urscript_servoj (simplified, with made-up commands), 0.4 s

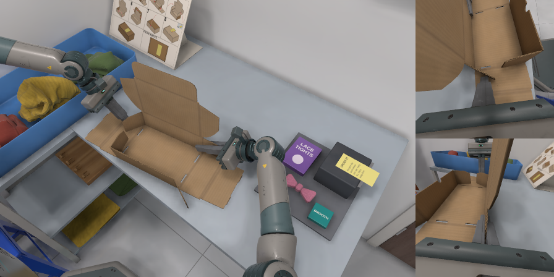R joints 59 37 -58 77 -61 69 -69, 676 -96 19, -6 87 -49, 100 5 -3, 3. L joints 105 46 -119 105 -73 45 -37, 624 176 27, 13 -44 -89, -99 -9 -10, 0. Torso joints 565. Base. Camera 230 -439 828, 49 34 -81, 54 -84 -3
right: servoj([1.0324, 0.6418, -1.0137, 1.3388, -1.0611, 1.2036, -1.1965])
right: rq_move(250)
left: servoj([1.8359, 0.8112, -2.0725, 1.8378, -1.2700, 0.7861, -0.6509])
left: rq_move(255)
set_torso([0.565])
set_base([0.000, 0.000, 0.0000])

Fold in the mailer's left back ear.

right: servoj([1.0229, 0.6430, -1.0205, 1.3418, -1.0725, 1.1890, -1.1867])
right: rq_move(255)
left: servoj([1.8747, 0.7139, -2.1320, 1.9993, -1.6725, 0.6365, -0.1540])
left: rq_move(254)
set_base([0.000, 0.000, 0.0007])
